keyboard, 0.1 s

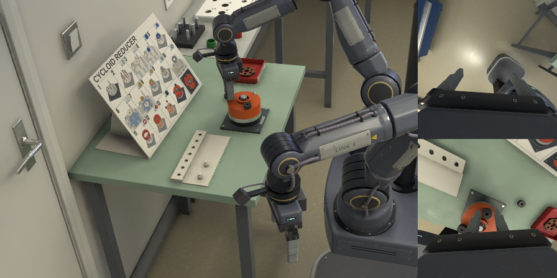R -36 1087 1646, 0 100 0, -20 0 98, 31. L 69 986 928, 0 100 0, -19 0 98, 110. Base. Camera 1186, -6 61 79, 100 9 0

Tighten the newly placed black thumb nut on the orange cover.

R> q12
